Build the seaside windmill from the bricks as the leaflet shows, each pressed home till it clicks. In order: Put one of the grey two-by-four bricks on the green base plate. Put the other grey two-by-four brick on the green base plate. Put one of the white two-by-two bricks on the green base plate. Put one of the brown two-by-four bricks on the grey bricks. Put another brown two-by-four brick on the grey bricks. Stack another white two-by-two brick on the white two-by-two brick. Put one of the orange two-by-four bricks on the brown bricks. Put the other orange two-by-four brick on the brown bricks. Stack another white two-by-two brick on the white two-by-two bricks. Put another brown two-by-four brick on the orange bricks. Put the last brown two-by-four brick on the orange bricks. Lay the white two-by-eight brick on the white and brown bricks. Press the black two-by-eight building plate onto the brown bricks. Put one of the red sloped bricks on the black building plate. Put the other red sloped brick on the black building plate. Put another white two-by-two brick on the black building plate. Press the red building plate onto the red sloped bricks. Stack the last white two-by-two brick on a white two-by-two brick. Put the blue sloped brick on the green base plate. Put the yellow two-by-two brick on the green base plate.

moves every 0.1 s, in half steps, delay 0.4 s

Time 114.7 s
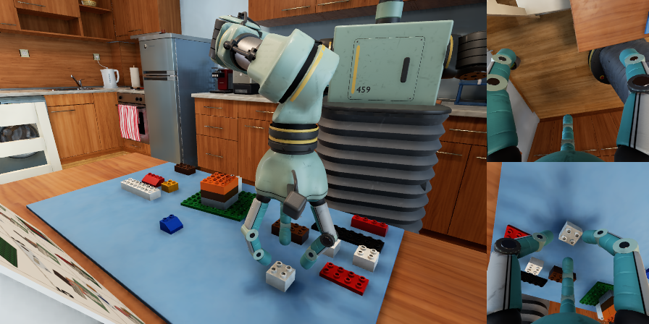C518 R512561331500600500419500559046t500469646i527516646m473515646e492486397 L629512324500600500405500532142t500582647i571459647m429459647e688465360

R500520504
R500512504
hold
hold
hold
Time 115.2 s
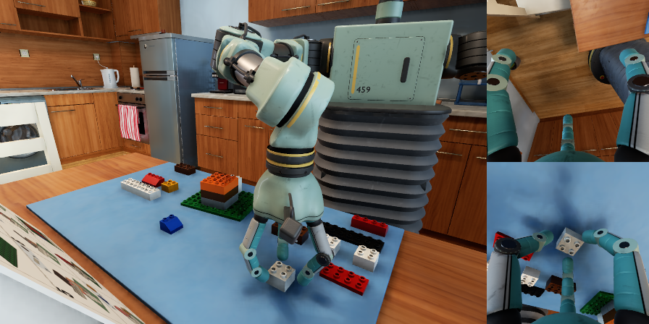C518 R512568331500600500419500559046t500469646i527516646m473515646e493491397 L629512323500600500405500532142t500582647i571459647m429459647e688465360

Rt500504500i497498500m503499500
Rt500512500i490494500m510495500
hold
Rt500511500i490494500m510494500
Rt500500499i496499498m503498498
Rt500509494i484492491m515492491
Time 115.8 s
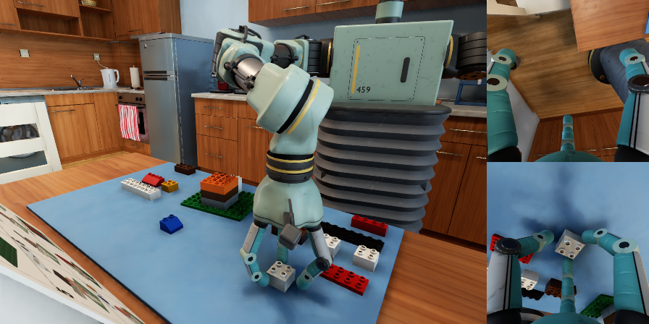C518 R512569331500600500419500559040t500473647i525514646m476514646e493492397 L629512323500600500405500532142t500582647i571459647m429459647e688465360

Rt500518488i473486482m527486482
Rt500522487i470484479m531484479
hold
Rm530485481
Rt500519490
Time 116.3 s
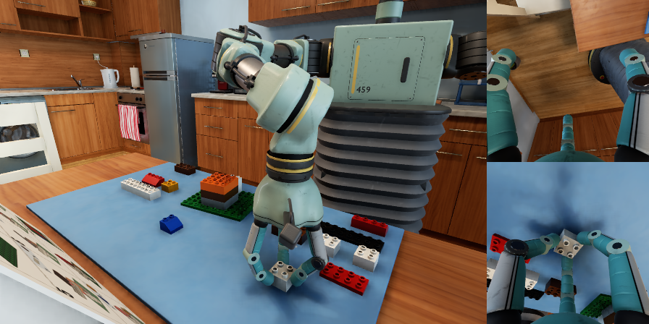C518 R512569331500600500419500559029t500479645i521511646m478511646e493491397 L629512323500600500405500532142t500582647i571459647m429459647e688465360

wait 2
R500488502
R500476504
R500462504
R498456506500498500500
R494458522500484500500i470486481m531486481
R490462542500468500500
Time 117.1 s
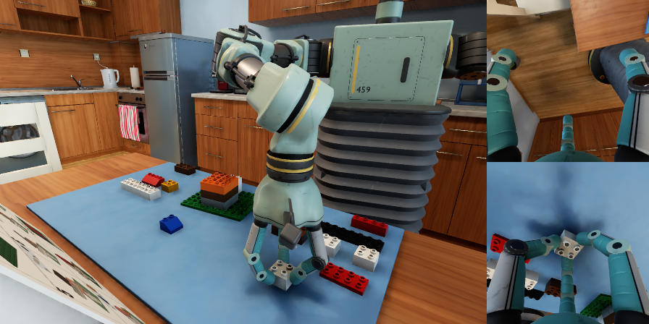C518 R512568331500600500419500559027t500481644i520510645m479510645e493491397 L629512323500600500405500532142t500582647i571459647m429459647e688465360

R483468568498456500500
R477472582498452500500
R475476592500450500500
R475478594500450500500
R477478594500450502500
